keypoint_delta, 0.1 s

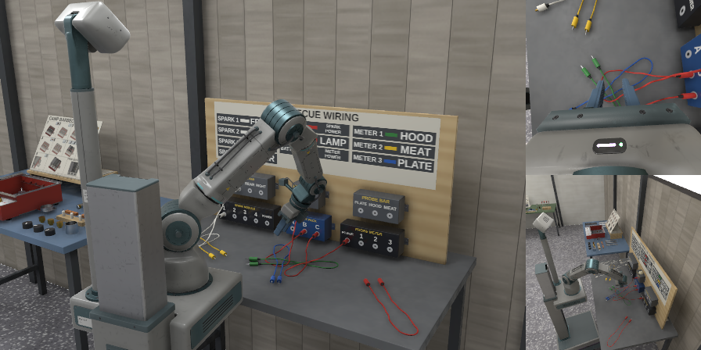R 52 659 1683, -44 84 30, 57 0 82, 32. Camera 773, 0 27 96, 100 2 0

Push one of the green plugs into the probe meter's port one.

R476512514497500460470500473
